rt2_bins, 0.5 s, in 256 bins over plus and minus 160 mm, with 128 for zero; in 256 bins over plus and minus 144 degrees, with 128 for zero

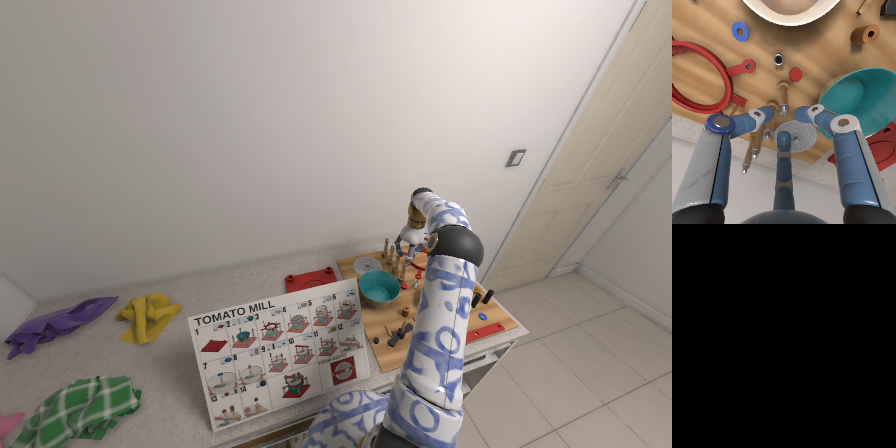R 553 -325 1025, 1 2 -100, 2 100 2, 28, tips 0 -22 146, 19 11 146, -19 11 146. Base. Camera 25 125 1621, 78 -24 -57, -30 -96 0

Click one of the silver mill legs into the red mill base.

0 127 127 116 128 128 128 203 128 128 128 128 128 128 128 128 128 128 128 128
